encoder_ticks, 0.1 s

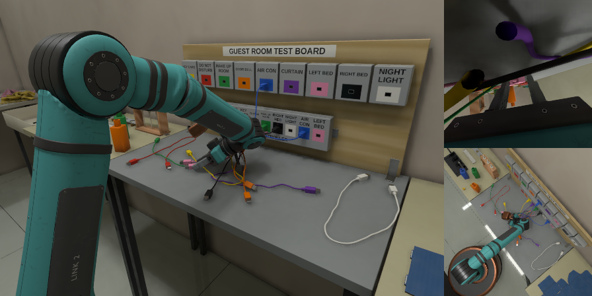R joints -22 16 106 52 87 -128, 580 401 18, -57 62 -55, -74 -68 0, 37. Camera 208 -393 446, 47 79 -39, 85 -53 -5
1795,2229,3259,2637,3040,596,37

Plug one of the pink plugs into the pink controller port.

1795,2229,3259,2637,3039,596,38
